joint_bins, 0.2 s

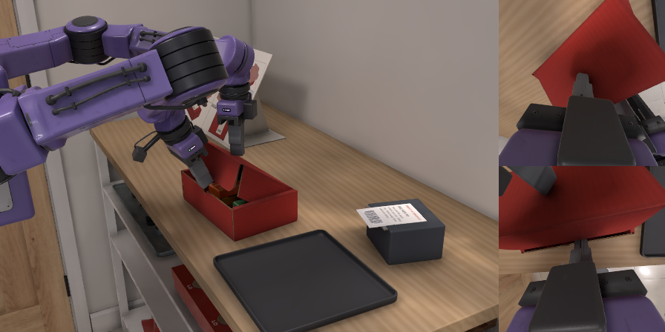R joints 109 21 63 110 -84 -77 116, 492 -24 106, 41 0 -91, 0 -100 0, 1. L joints 98 6 77 59 -47 -100 32, 591 4 144, 1 0 -100, -77 -64 -1, 0. Torso joints 795. Base. Camera 26 -1025 596, 46 80 -39, 86 -51 -3

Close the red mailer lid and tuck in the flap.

128 128 128 128 128 128 128 14 127 130 127 132 126 131 129 0 128 128 128 128
